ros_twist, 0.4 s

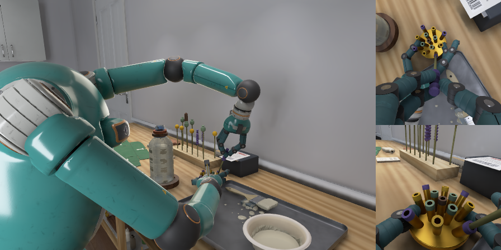R 478 216 32, 26 94 -22, 96 -23 15, 72, tips 0 -32 144, 12 76 146, -12 39 148. L 524 127 159, -15 34 -93, 97 -11 -20, 1, tips 0 9 145, 12 -11 146, -12 -7 146. Base. Camera 211 -711 447, 20 96 -21, 98 -21 -3

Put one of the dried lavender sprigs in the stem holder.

right_twist: {linear: {x: -0.001, y: 0.001, z: 0.000}, angular: {x: 0.00, y: 0.00, z: 0.00}}
right_gripper: {position: 0.058}
right_thumb: {thumb_x: 0.000, thumb_y: 0.000, thumb_z: 0.000}
right_index: {index_x: 0.000, index_y: 0.000, index_z: 0.000}
right_middle: {middle_x: 0.000, middle_y: 0.000, middle_z: 0.000}
left_twist: {linear: {x: -0.003, y: 0.008, z: -0.018}, angular: {x: 0.00, y: 0.00, z: 0.00}}
left_gripper: {position: 0.000}
left_thumb: {thumb_x: 0.000, thumb_y: 0.000, thumb_z: 0.000}
left_index: {index_x: 0.000, index_y: 0.000, index_z: 0.000}
left_middle: {middle_x: 0.000, middle_y: 0.000, middle_z: 0.000}
cmd_vel: {linear: {x: 0.000, y: 0.000}, angular: {z: 0.000}}
